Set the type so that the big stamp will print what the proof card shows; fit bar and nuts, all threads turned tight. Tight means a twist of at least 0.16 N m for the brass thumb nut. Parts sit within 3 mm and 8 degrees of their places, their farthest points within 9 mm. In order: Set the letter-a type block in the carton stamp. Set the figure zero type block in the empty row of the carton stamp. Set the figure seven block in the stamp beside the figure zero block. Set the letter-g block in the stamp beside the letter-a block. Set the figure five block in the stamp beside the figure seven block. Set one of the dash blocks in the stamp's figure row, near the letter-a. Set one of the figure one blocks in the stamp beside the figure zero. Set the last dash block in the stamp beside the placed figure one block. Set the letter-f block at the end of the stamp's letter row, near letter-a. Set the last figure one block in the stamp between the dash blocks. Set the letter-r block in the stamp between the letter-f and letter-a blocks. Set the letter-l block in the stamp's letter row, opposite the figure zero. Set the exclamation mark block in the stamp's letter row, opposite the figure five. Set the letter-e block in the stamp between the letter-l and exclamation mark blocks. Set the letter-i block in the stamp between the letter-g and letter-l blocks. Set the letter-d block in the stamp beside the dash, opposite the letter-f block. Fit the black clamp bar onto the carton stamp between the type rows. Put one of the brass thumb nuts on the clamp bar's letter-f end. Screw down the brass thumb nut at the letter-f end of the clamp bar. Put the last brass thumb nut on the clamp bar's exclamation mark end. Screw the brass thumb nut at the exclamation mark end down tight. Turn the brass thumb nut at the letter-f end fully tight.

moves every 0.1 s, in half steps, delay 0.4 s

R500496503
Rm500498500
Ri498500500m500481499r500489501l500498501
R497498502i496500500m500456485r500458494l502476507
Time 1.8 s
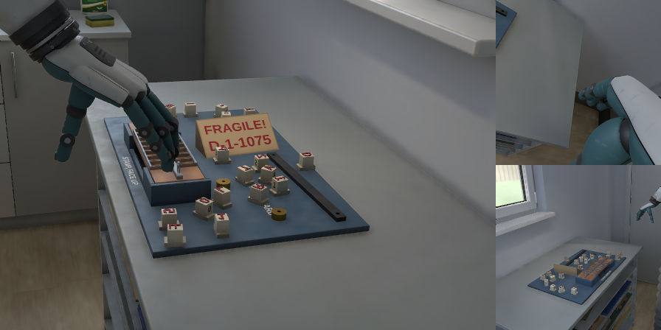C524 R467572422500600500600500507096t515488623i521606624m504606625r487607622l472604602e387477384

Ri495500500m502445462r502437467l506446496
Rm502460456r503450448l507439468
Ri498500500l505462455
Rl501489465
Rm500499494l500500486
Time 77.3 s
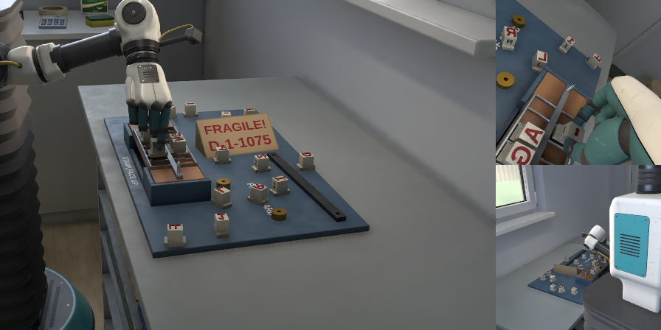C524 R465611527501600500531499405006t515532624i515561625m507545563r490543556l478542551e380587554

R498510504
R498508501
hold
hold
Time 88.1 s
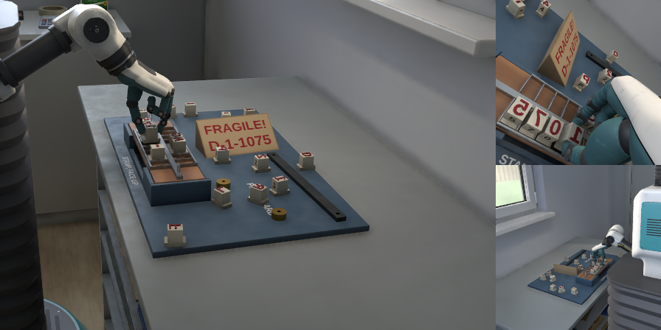C524 R460611543500600500596500529011t515527624i516560626m507545563r490543556l478542551e368595516

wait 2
R500500503
R497502502500498500500
R497506502
R498508501
R500510503
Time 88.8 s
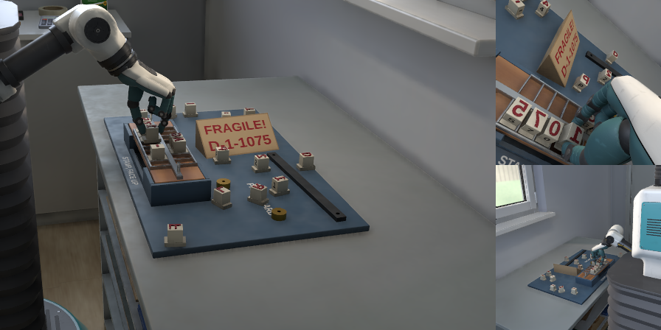C524 R461611543500600500596500529011t515527624i516560626m507545563r490543556l478542551e368595516

R500510503
R500506503
hold
hold
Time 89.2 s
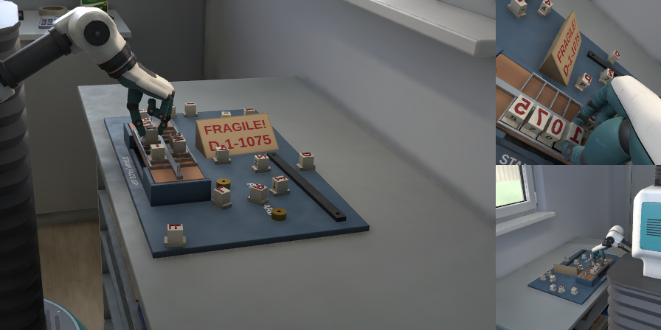C524 R461612543500600501595500530011t515527624i516560626m507545563r490543556l478542551e367595516

R498498501t501510497i501491497
Rt500502500i500498500
Rt500498500i500501500
Rt500496500i500503500
R498498501t500494500i500509500m500500501r500499501l500500501
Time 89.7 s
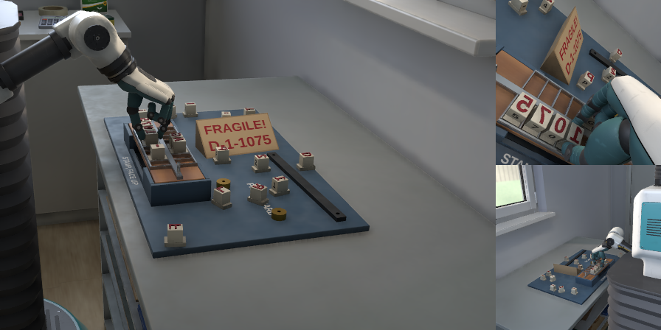C524 R460614543500600501595500530011t515527624i516560626m507545563r490543556l478542551e367595516

R498494501t500488500i500517499m500498504r500498504l500499501
R500480503t500493500i500512499m500499503r500499503l501498505
R501466504t500497500m499498508r500498506l500499503
R504462512499494498500m499500506r500499504l500499503
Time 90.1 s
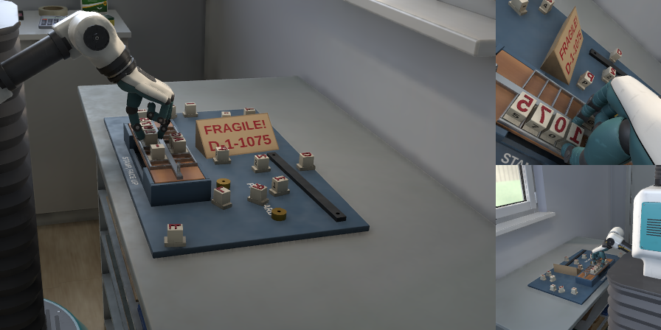C524 R460614543500600501595500530015t515524624i515563626m507545563r490543556l478542551e366595516

R509466521497488500500m500500506
R522476544498474501500m500501503r500500502l500500502
R534484565500460500500r500500502
R545492587500446500500m500500501r500500502l500500502
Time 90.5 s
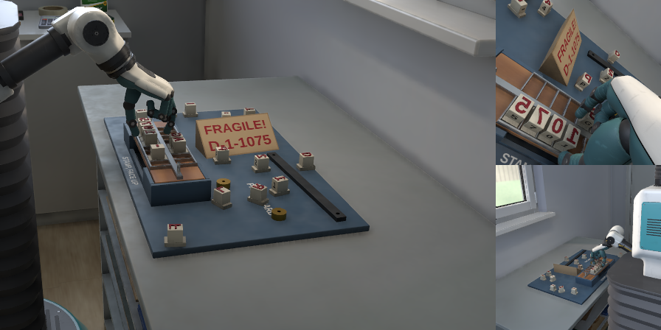C524 R460611543500600501595500530029t515516624i515577625m507543568r490541560l479540555e368595516

R552494599500438500500r500500502
R554496605500434500500l501500502
R553498603500432500500
R553498603500432500500
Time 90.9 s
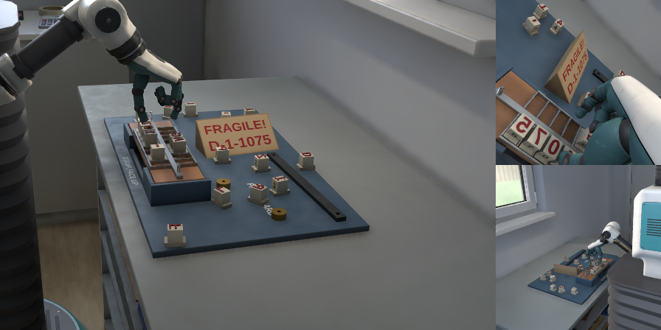C524 R464606550500600500589500545029t515517624i515577625m506544574r490540564l478540557e376595523

R553496603502432499500l500499501
R553496603502434499500
R551498600502436499500
R546502594500440500500
